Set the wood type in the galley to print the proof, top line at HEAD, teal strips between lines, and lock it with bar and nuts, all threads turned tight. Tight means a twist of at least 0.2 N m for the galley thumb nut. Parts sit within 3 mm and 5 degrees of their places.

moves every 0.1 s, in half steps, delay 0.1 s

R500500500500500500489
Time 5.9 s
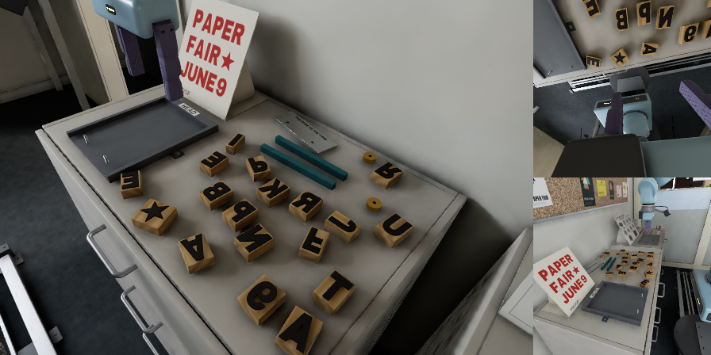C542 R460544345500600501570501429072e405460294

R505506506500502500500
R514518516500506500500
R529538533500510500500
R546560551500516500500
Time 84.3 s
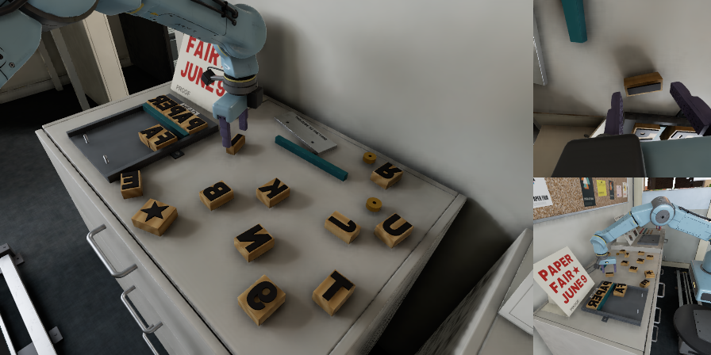C542 R486602401500600500457500410061e441518342

R498528496
R498516496
hold
hold
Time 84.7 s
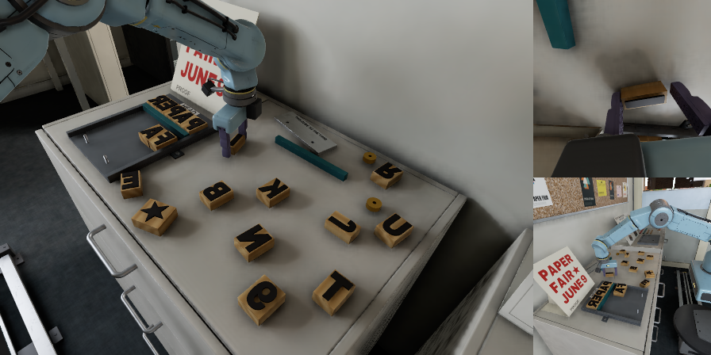C542 R485607401500600500457499410061e441520343

R500500500
hold
R500500500500498500482
hold
hold
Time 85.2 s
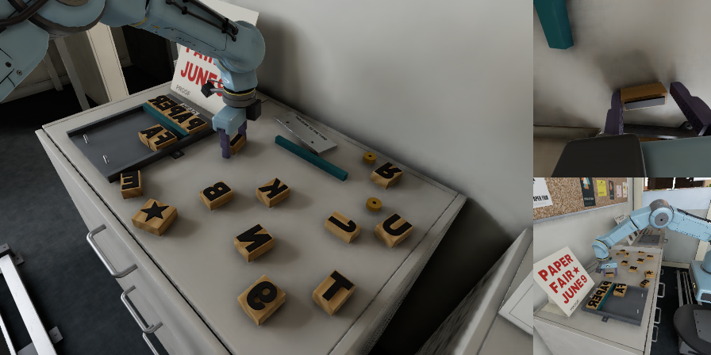C542 R485608401500600500458499409060e441520343

hold
hold
hold
R500498500
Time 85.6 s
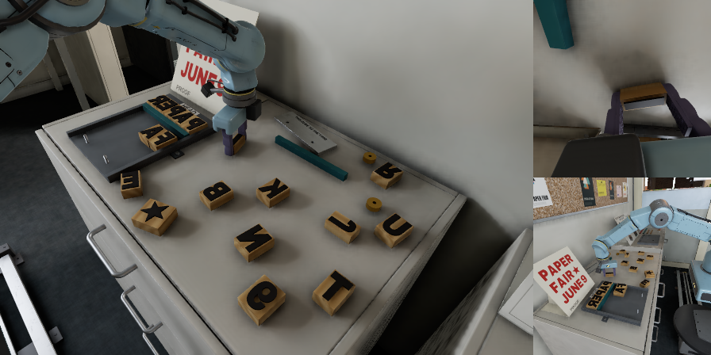C542 R485608401500600500458499409050e441520343

R500488500500500500490
R500476500
R500466500
R496462502501502502500
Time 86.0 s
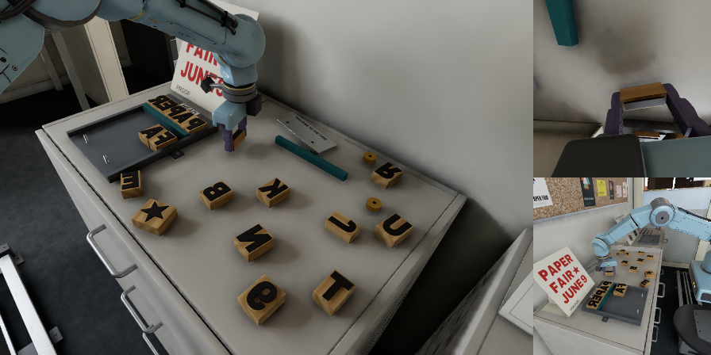C542 R485604401500600500458500409049e441518343

R478462504500504500500
R453468509500508500500
R416474515500516500500
R392482520500524500500
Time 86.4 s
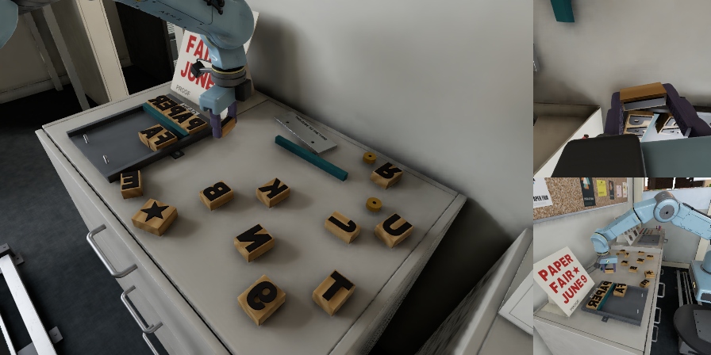C542 R480597402499600500455500411049e437513342

R378490523499526498500
R376500523499526498500
R380510522500526500500
R392518520501524502500
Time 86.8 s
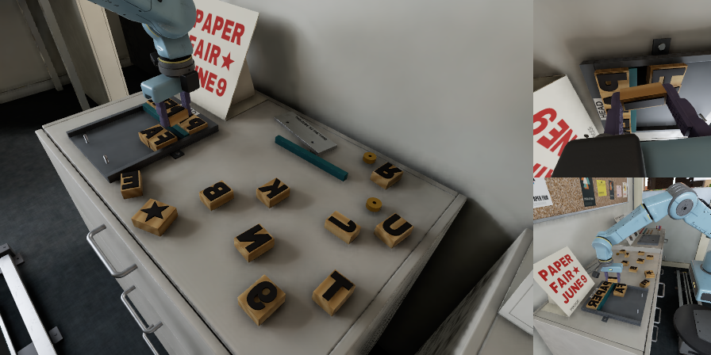C542 R452595407500600500437500422049e419508343

R420520514500516500500
R453514509500508500500
R479508503
hold
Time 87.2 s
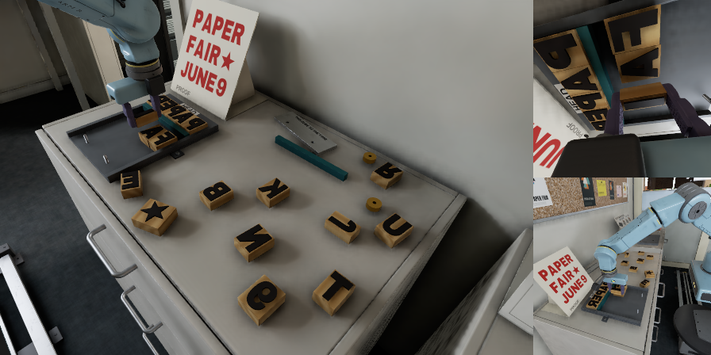C542 R436599410500600500429500429049e407509344

hold
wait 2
R498508501
R496516502
R496522502
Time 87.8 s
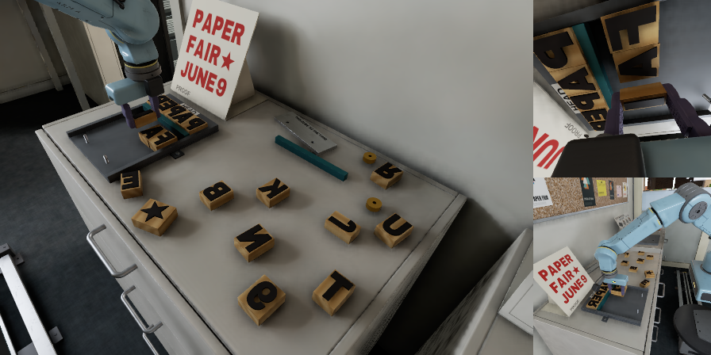C542 R436599409500600500429500429049e407509345

R499524498
R503524496
R505520496
R503512496
